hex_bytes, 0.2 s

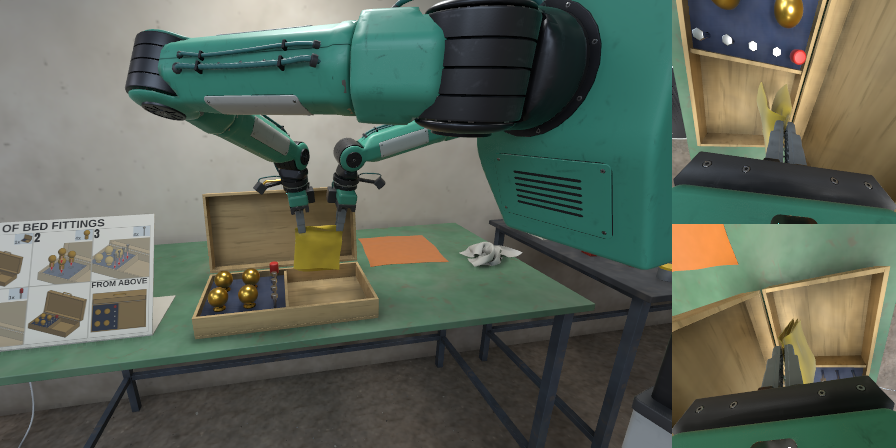R 4 292 904, -14 97 20, 16 22 -96, 4. L -102 289 886, 5 97 23, -20 -21 96, 3. Base. Camera 494, -1 30 95, 100 2 0

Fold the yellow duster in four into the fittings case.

82F7DB84880F80B812FE37EC81E84E7DA7F5805F46800800800
